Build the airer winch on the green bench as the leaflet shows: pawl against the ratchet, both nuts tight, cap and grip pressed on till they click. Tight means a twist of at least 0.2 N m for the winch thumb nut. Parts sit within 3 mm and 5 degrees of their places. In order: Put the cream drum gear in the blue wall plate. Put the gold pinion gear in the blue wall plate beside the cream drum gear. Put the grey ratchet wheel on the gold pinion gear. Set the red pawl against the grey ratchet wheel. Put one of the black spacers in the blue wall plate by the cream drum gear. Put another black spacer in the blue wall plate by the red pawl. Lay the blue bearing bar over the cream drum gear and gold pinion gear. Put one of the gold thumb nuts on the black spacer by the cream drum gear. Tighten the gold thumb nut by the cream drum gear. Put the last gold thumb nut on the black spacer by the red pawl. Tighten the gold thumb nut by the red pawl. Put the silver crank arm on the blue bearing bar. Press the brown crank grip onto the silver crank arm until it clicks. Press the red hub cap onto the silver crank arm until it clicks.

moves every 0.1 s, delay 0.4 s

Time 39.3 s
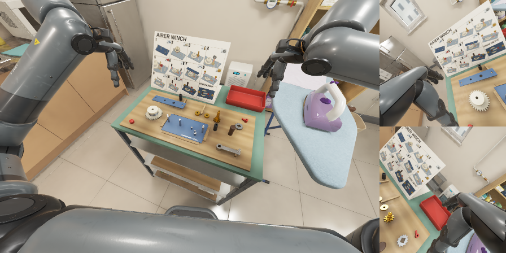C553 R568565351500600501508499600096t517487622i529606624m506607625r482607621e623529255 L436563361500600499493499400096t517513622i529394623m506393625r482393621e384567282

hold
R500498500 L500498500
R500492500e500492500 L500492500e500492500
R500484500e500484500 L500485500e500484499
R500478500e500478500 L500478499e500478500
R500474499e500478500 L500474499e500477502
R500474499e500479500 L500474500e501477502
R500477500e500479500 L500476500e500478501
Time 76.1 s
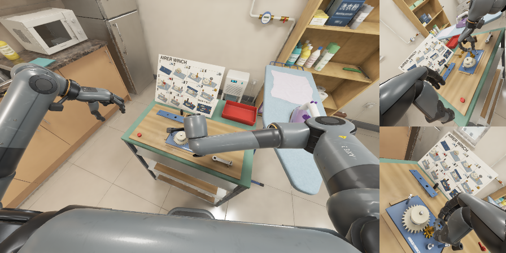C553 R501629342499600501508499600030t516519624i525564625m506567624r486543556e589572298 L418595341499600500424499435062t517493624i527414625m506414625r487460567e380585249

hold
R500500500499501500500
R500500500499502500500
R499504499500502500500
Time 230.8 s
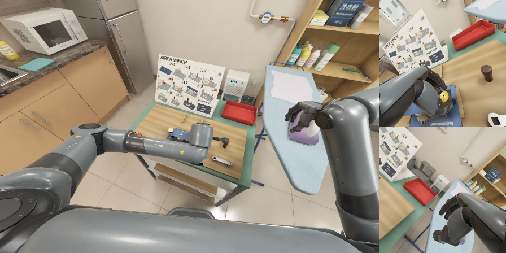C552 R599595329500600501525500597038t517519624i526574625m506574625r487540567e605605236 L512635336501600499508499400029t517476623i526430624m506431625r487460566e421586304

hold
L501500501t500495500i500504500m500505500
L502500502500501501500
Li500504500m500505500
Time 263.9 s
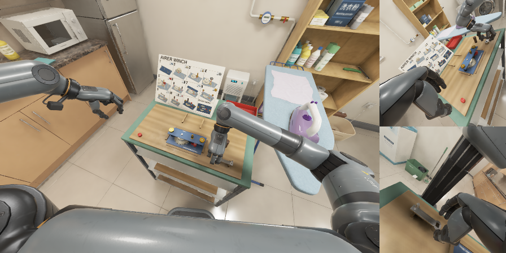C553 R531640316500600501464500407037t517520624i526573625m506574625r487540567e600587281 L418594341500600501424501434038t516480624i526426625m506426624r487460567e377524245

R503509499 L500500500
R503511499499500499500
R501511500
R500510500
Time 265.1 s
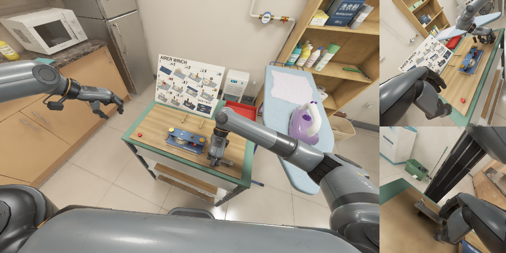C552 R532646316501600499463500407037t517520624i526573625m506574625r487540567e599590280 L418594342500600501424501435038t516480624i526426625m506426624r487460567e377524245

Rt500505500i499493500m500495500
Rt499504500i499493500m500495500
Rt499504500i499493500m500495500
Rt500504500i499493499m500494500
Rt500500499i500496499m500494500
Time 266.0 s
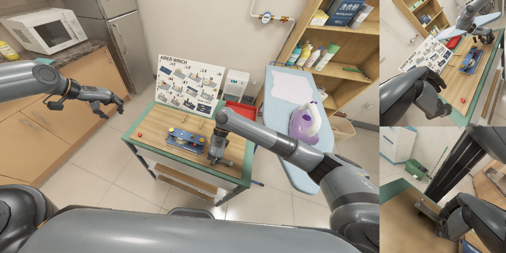C552 R532646316501600499463500407018t517528624i525560625m506563625r487540567e599590280 L418594342500600501424501435038t516480624i526426625m506426624r487460567e377524245

Rt504529489i499485494m500487494r500500497
Ri499484494m500486494r500500497
Rt504529488r500500497
Rt504530487i499484493m500485493r500500497
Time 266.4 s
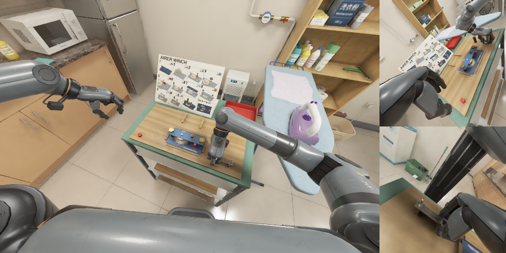C553 R532646316501600499463500407014t516530623i525558625m506563624r487540564e599590280 L418594341500600501424500435038t516480624i526426625m506426624r487460567e377524245

Rt504531487i499483493
Rt505532487m500484493r500501497
Rt505532486
R500499500t505533485i499482492m500484492
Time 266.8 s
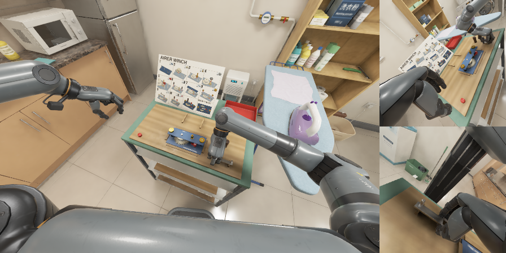C553 R532646316501600499463500407014t516530623i524558625m506563624r487540561e599590280 L418594342500600501424501435038t516480624i526426625m506426624r487460567e377524245

R500498500t505534485m500483492r500501499
hold
R500498500t506535485i498481492r500501499
Rt506536484m500482492
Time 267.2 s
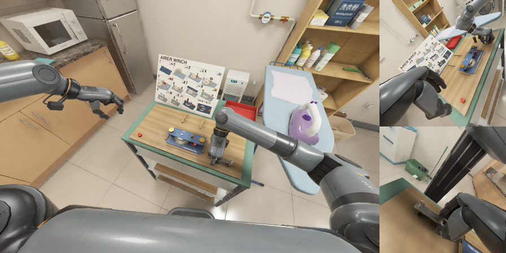C553 R532646316501600499463500407014t516530623i524558625m506563624r487541557e599590280 L418594342500600501424501435038t516480624i526426625m506426624r487460567e377524245

Rt506536483m500482491
R500498499t506537483i498480491m500481491
hold
R500497500
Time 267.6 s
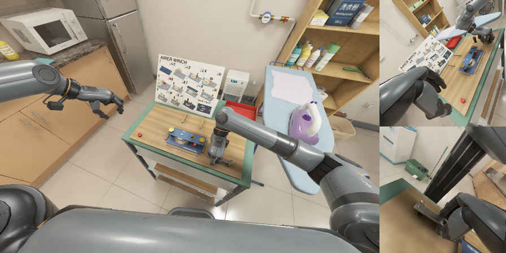C553 R532646316501600499463500407013t516530623i524558625m506563624r486542557e599589280 L418594342500600501424501435038t516480624i526426625m506426624r487460567e377524245

R500496500
R500495500
R500492500
R500488500
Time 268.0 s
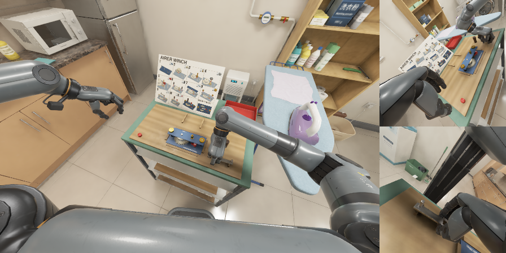C553 R531645316501600499463500407013t516530623i524558625m506563624r486542556e599589280 L418594342500600501424501435038t516480624i526426625m506426624r487460567e377524245

R500483500
R500478500e506485506
R500472500e508477509
R500467500t507537482e507479508
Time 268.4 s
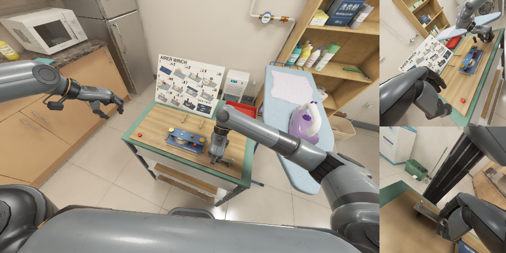C553 R531642316501600500463500407013t516530623i524558625m506563624r486542556e599589280 L418594341500600501424500435038t516480624i526426625m506426624r487460567e377524245

R500462500e507476509
R500457500e507471510
R500453500e505472509
R500457500
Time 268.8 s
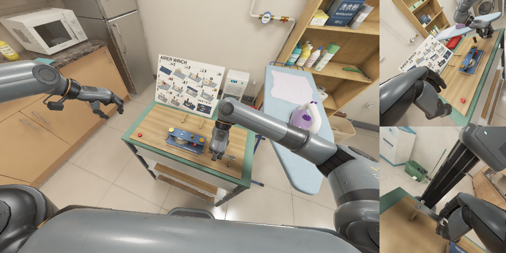C553 R531632316501600500463500407013t516530623i524558625m506563624r486542556e602583282 L418594342500600501424501435038t516480624i526426625m506426624r487460567e377524245

R500473500
R500491500
hold
hold
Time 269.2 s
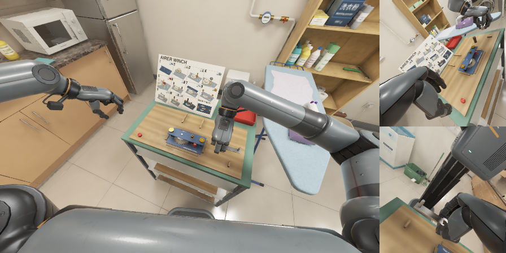C553 R531613316501600500464500407013t516531623i524558625m506563624r486542556e605571286 L418594342500600501424501435038t516480624i526426625m506426624r487460567e377524245

hold
R500500500500501500500
R500500500500504500500
R501500502500509500500
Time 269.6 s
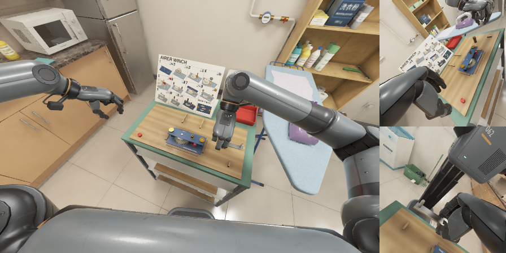C553 R531609316501600500463500407013t516531623i524558625m506563624r486542556e605569287 L418594341500600501424500435038t516480624i526426625m506426624r487460567e377524245

R501501503500513500500e506504492
R501501503500517500500
R501501503500521500500
R500500503500525500500e511504484
R498500503500527500500
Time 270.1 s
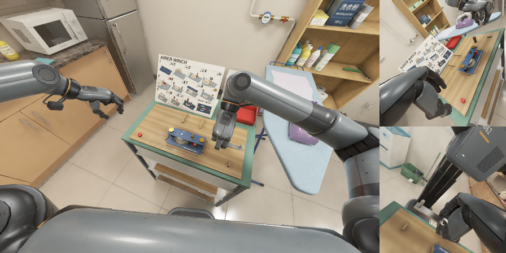C553 R531609316500600499457500410013t516531623i524558625m506563624r486542556e606569286 L419594342500600501424501435038t516480624i526426625m506426624r487460567e377524245

R497500504501529500500
R496499504501530500500
R494499504500531500500
R493499504500532500500
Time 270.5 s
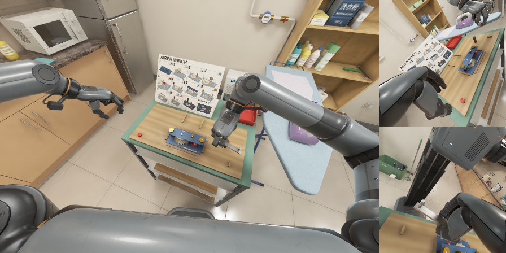C553 R531609318500600499432500427013t516531623i524558625m506563624r486542556e610570280 L418594341500600501424501435038t516480624i526426625m506426624r487460567e377524245

R493499504501531500500
R493499504501530500500
R492500503500529500500
R492500504500528500500
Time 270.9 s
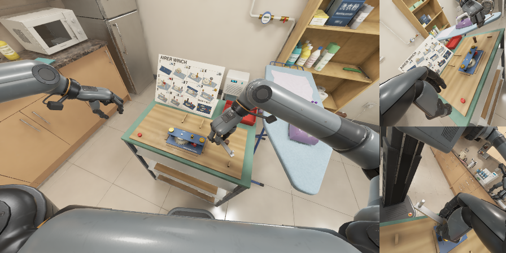C553 R530609319501600500409500458013t516531623i524558625m506563624r486542556e615570273 L418594341500600501424501435038t516480624i526426625m506426624r487460567e377524245

R492500504501526500500e504494494
R492500504501525500500
R491500504501525500500e496519497
R491500504500526500500e488541497
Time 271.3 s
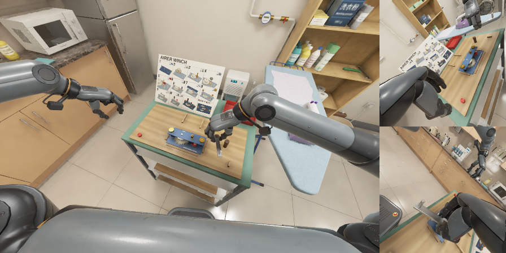C552 R526609322501600500400501509013t516531623i524558625m506563624r486542556e619568266 L418594342500600501424501435038t516480624i526426625m506426624r487460567e377524245

R490500506500527500500e481551498
R490500507501529500500t508537483m500481490e475546503
R489500508501530499500e479525512
R488500507500528499500e488499523
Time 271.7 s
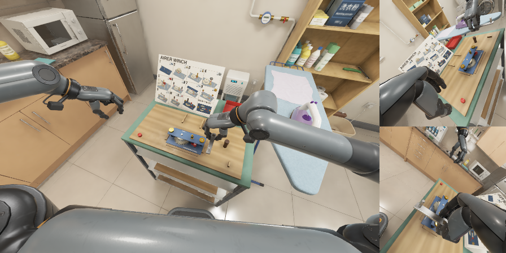C552 R523610323501600500411501546013t516531623i524558625m506563624r486542556e619570265 L418594342500600501424501435038t516480624i526426625m506426624r487460567e377524245

R489499507500523500500e497477529
R492499506500518500500e503465528
R495499505500513500500e503459525
R496499504500512500500e500461523
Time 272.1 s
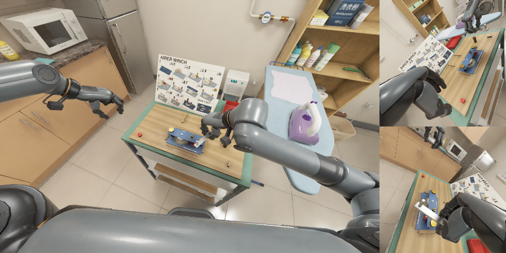C552 R519610326501600500438500579013t517531623i524558625m506562624r486542556e610587266 L418594342500600501424500435038t516480624i526426625m506426624r487460567e377524245

R494499506500517500500e492472525
R491498508500521500500e482479529
R490497509500520500500e479478529
R490497510500520500500e478479527
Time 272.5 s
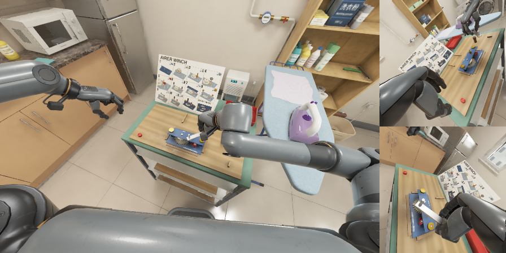C553 R515610329501600501462500593013t518530623i524558625m506562624r486542556e610574278 L418594341500600501424500435038t516480624i526426625m506426624r487460567e377524245

R489496510500522500500e472485527
R488495511500523500500t505537483m500482492e469487526
R487494511500522500500e467487524
R488493511500520500500e469487520
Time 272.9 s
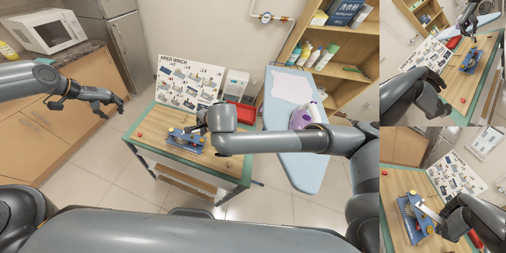C553 R512609332501600501489499599013t518530623i524558625m506562624r486542556e604563290 L418594341500600501424500435038t516480624i526426625m506426624r487460567e377524245

R489492511500518500500e472490516
R491493509500515500500e477491512
R492493507500513500500e479491510
R494495505500509500500e484493507
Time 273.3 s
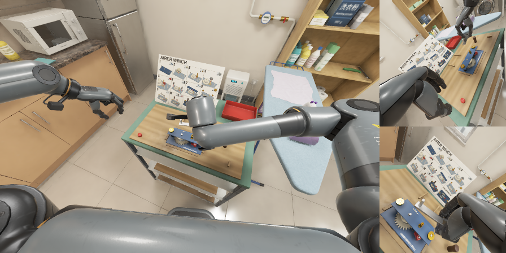C553 R506607337501600500522499598013t517530623i524558625m506562624r486542556e592557301 L418594342500600501424500435038t516480624i526426625m506426624r487460567e377524245

R496496503500506500500
R498497502
hold
hold
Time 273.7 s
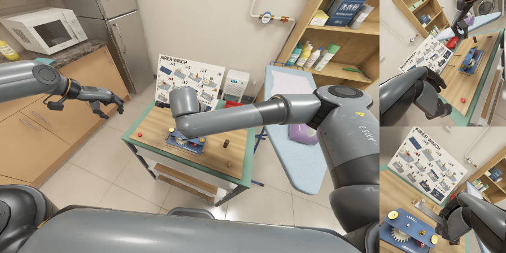C553 R502604341501600500545500589013t517530623i524558625m506562624r486542556e581553306 L419594341500600501424500435038t516480624i526426625m506426624r487460567e377524245

R501506499e498495501
R501513499e499489501
R501521500e498497501
R501528500500501500500e499508500
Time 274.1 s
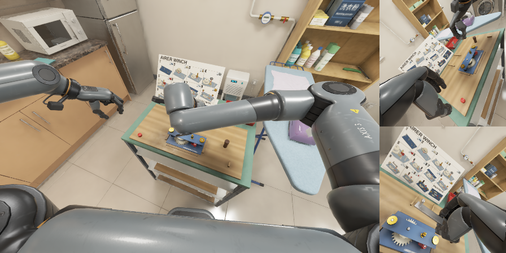C553 R501603342501600500549500587013t517530623i524558625m506562624r486542556e579552307 L419594341500600501424501435038t516480624i526426625m506426624r487460567e377524245

R501533499t504537482m500482491
R501533499
R501528499
R500520499
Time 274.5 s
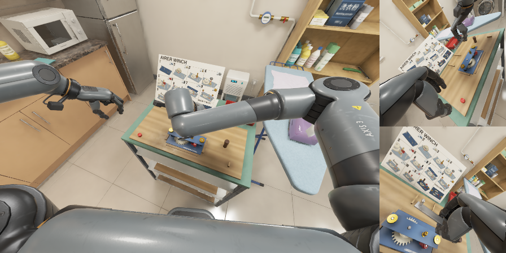C552 R501608342501600500549500587013t517530623i524558625m506562624r486542556e578550308 L419594342500600501424500435038t516480624i526426625m506426624r487460567e377524245

R500510499
R500503500
hold
hold
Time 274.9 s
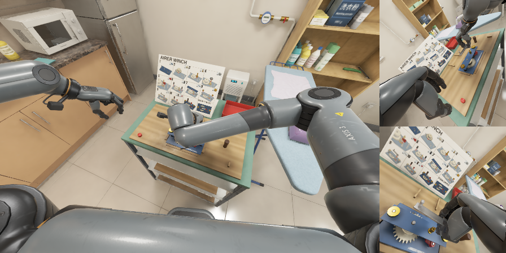C553 R501621342501600500550500587013t516531623i524558625m506563624r486542556e577556307 L418594341500600501424500435038t516480624i526426625m506426624r487460567e377524245

R499502499503500503500
R498504498504501505500
R499507498503501504500
R500508499
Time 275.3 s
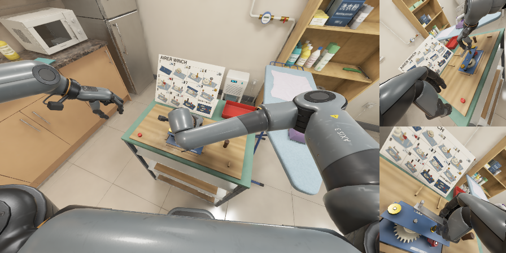C553 R502625342501600500550500587013t516531623i524558625m506563624r486542556e577558307 L418594341500600501424501435038t516480624i526426625m506426624r487460567e377524245

R500508500
R500507500e498499501
R500505500e498498501
R500502500e499501500
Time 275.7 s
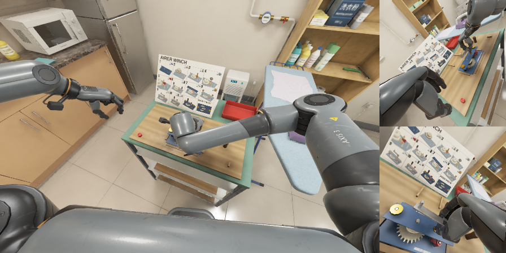C552 R501627342496600504551498586013t516531623i524558625m506563624r486542556e578560307 L418594342500600501424501435038t516480624i526426625m506426624r487460567e377524245

R500501499
Rt507537483
R500500500
hold
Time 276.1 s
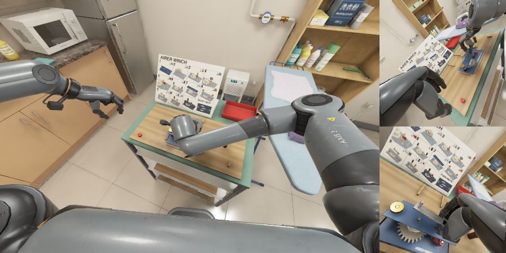C553 R501630342496600504551498586013t516531623i524558625m506563624r486542556e577560307 L419594342500600501424501435038t516480624i526426625m506426624r487460567e377524245

R500500500
R500504500
R500508500
R500508499
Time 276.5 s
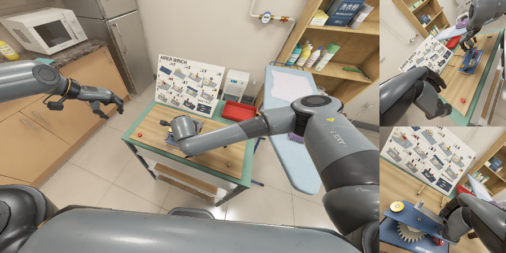C553 R501630342496600504551498586013t516531623i524558625m506563624r486542556e577561306 L418594342500600501424500435038t516480624i526426625m506426624r487460567e377524245

R500506500
R500504500
R500502500
hold
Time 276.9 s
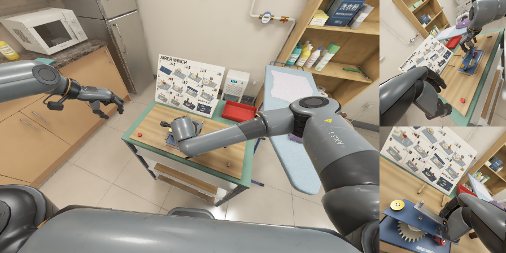C553 R501633342496600504551498586013t516531623i524558625m506563624r486542556e577562306 L418594342500600501424501435038t516480624i526426625m506426624r487460567e377524245

hold
R500500500t505529489i499485494m500486494 L495494501
R500499500t502510497i500495498m500495498 L488489501
R500495500t500499500i500501500m500501500 L480490502
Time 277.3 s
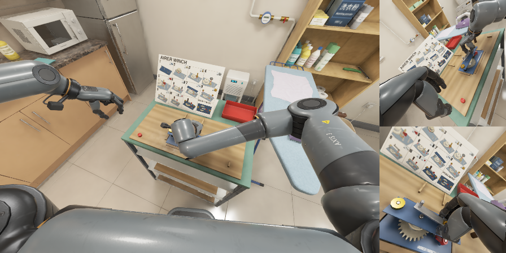C553 R501634342496600504551498586013t516531623i524558625m506563624r486542556e577563306 L418594342500600501424501435038t516480624i526426625m506426624r487460567e377524245

R500489499t500499500i500501500 L473495502
R502481499500501500500t500499500i500501500m500502500 L469500503
R507478499500503500500t500499500i500502500m500502500e507487500 L470503503
R522483497499508499500t500496500i501507500m500505500r500499502 L478508502
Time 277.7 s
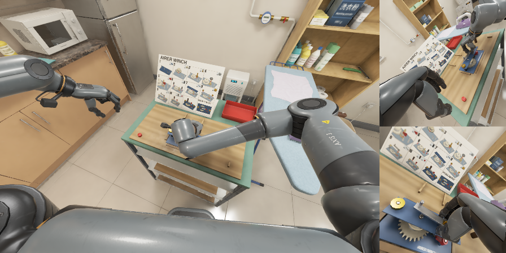C553 R501634342496600504551498586015t516529623i525559625m506563624r486542556e577563306 L415591342500600501424501435038t516480624i526426625m506426624r487460567e377524244

R537490495499513499500t500491500i501513500m500510500r500499505 L486510501
R549496493498517499500t500493500m500508500r500499505 L494507500
R555499492498519499500m500504500r500499506e533496483 L499502500500500501500
R556501492498520499500r500499505e533494481
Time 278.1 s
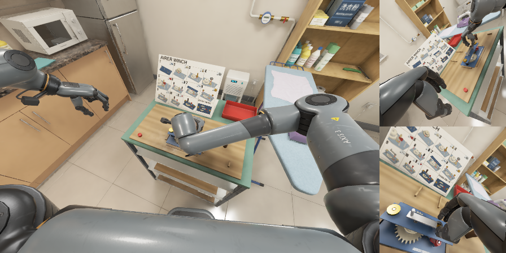C553 R503626341496600505554498584020t516527623i525561625m506566624r486542556e579560306 L403592343500600501424501435038t516480624i526426625m506426624r487460567e377524244

R554502492498519499500t501500500r500499504e531496479
R546505494499517499500r500500503e527498480
R539509495499515499500e519500484
R527514496498511499500
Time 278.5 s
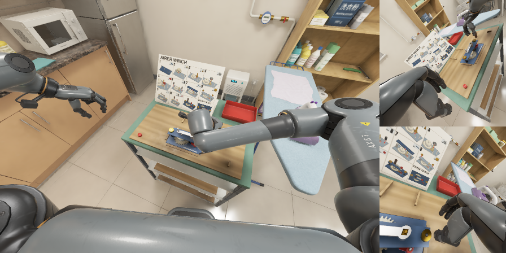C553 R524625338498600503573500568037t516520623i526573625m506574624r487541563e591558301 L400594343500600501424500435038t516480624i526426625m506426624r487460567e377524244

R516516498499508499500
R508511499500505500500
R502504500500502500500
hold
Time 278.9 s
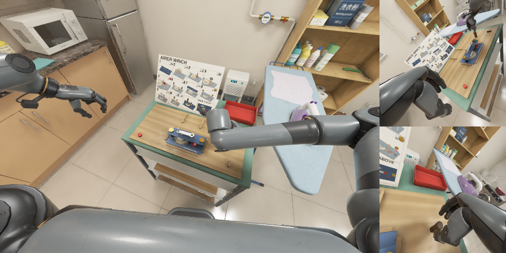C552 R543628336499600502587500548037t517520623i526573625m506574624r487540567e603557292 L400594343500600501424500435038t516480624i526426625m506426624r487460567e377524245

hold
R500502500
R500506501499500499500
R500510500
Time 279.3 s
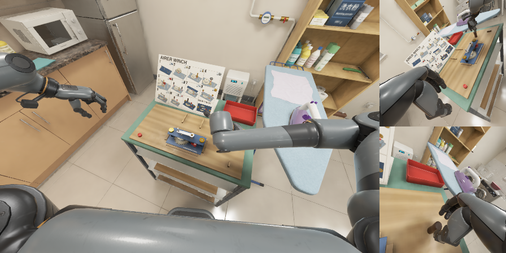C553 R546631336499600501590500543037t517520623i526573625m506574624r487541567e604559291 L400594343500600501424500435038t516480624i526426625m506426624r487460567e377524244

R499512500
R499510500
R500508500
R501505500
